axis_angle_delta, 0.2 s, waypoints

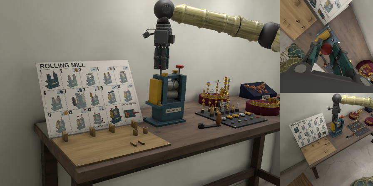R 764 -439 253, 0 0 -100, 7 -100 0, 33. Base. Camera 369 740 400, 37 -90 -22, -92 -39 4

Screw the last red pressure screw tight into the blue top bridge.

position: 0.0 0.0 0.0; rotation: 0.00 0.01 -1.00 44.5; gripper: 0.0
base: 0.0 0.0 0.0
